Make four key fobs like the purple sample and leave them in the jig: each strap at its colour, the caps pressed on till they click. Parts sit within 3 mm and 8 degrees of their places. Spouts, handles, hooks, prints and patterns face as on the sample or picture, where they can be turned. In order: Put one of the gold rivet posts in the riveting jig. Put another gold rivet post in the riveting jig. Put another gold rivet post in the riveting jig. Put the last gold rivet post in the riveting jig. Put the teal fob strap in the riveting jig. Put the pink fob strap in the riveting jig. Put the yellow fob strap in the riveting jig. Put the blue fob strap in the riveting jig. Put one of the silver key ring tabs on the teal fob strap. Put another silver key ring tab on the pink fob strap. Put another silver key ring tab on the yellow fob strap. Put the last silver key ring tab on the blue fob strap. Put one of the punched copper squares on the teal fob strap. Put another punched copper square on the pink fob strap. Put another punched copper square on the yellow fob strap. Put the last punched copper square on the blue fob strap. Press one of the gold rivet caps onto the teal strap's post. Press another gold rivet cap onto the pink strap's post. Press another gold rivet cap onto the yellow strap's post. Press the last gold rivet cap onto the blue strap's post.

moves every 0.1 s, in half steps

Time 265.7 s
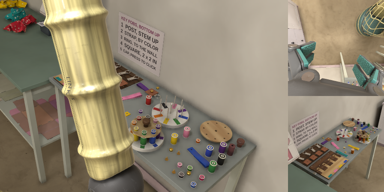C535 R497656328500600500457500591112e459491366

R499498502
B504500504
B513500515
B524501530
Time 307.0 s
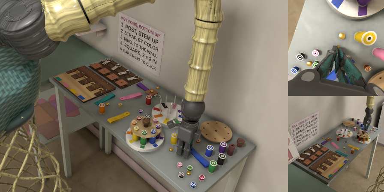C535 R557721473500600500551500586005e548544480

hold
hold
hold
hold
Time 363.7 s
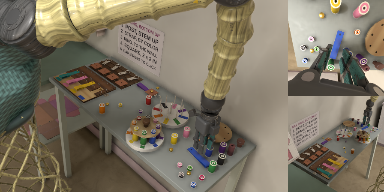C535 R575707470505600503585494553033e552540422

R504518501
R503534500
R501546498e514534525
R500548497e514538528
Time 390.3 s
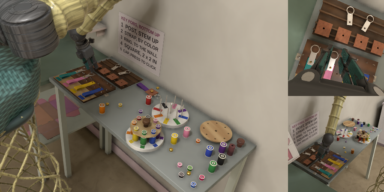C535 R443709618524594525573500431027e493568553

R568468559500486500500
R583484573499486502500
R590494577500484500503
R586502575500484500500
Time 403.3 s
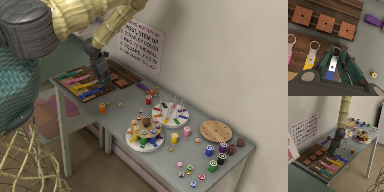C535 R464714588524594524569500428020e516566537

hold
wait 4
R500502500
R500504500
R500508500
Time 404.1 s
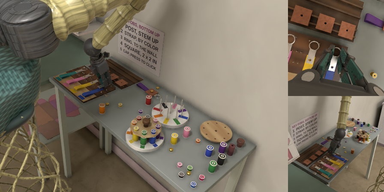C535 R464715588524594524569500428020e516567537

R500510500
R500510500
R500510500
hold
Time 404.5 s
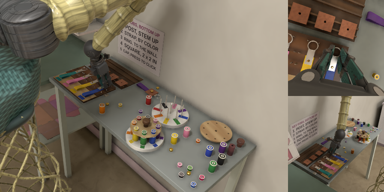C535 R464717588524594523569500427020e516569537

R499502502
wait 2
R500500500
R500500500500500500504
hold
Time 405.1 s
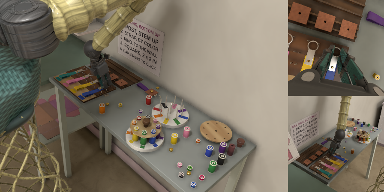C535 R464717588524594524569500428021e516569538

hold
hold
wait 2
R500492500
R500482500500498500504
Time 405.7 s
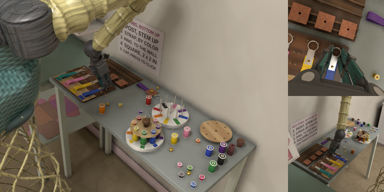C535 R464717588524594524569500428024e516568537

R502474501497486500500
R503474502495470504510
R510476507493452507500e498444489
R518478513489442509506e487436493
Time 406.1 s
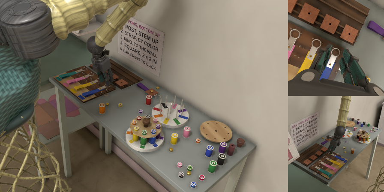C535 R466711589517595525583500444035e516560535

R524482518487438508500e473436503
R526488519486438505507e453438518
R526492519488446503500e441444526
R521496515489456502500e431452534
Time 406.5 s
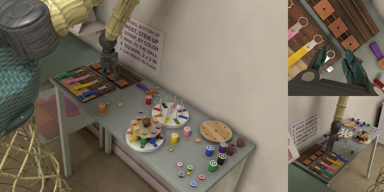C535 R471709593503598520599500484050e507547538

R519498514492462501500e443468528
R520496517493464500507e489494505
R522500514491460499500e564532467
R527502514490454500500e606564443
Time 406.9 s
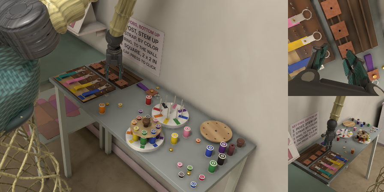C535 R475708596499599514599499513057e506546539

R531506512488450499506e607580437
R530504517488446496500e575570455
R529506518489440495500e541556478
R521508518492446494500
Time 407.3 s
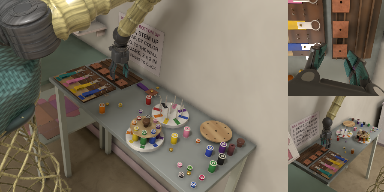C535 R482709600497600504586500550063e523560529

R516510512492456494500
R513510507495470496500
R504514501497484498503
hold
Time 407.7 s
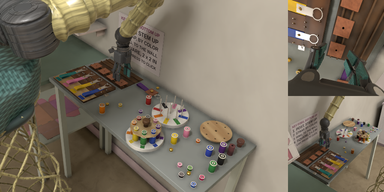C535 R485712601500600500572501569066e523565530

hold
hold
hold
hold
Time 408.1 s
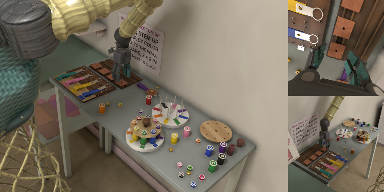C535 R484712601500600500572500569066e523565530

hold
hold
hold
hold
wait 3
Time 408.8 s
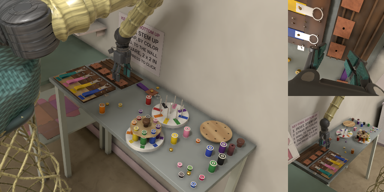C535 R485712601500600500572500569066e523565530

R500508500
R501518498
R501530498
R500534500
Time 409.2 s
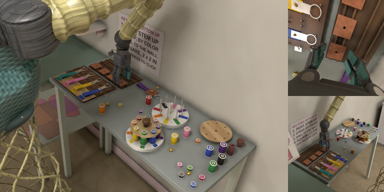C535 R485717601500600499572500569066e523568531

R500530500
R500518500
R498508499
hold
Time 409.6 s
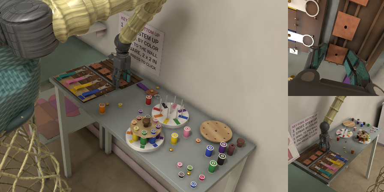C535 R485720601500600500572500569066e522572532

R500500500
R500500500500500500486
hold
hold
hold
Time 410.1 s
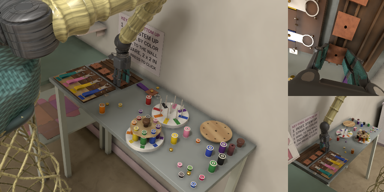C535 R485720601500600500572500569052e522572532

hold
hold
R500492500
R497480500
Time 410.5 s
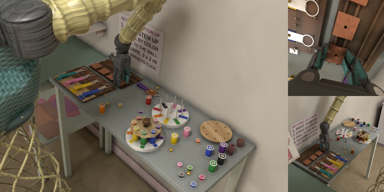C535 R485720601500600500572500569052e522571532

R488468503
R474460508
R446462520
R418472527e451478541
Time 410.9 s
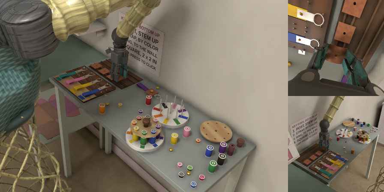C535 R479712603500600500572500569052e520566533

R398484532
R391488534
R388494535
R390498536
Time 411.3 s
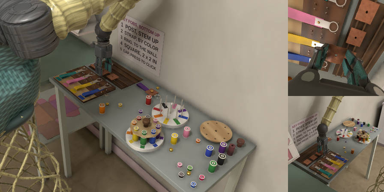C535 R456710610500600499572500569052e506565544

R390502536
R390504536
R395506532e424512544
R404510529e427514539
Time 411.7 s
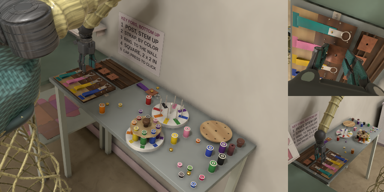C535 R433711617500600499572501569052e491569554

R422514525e444522529
R443520518
R470520510
R488518503
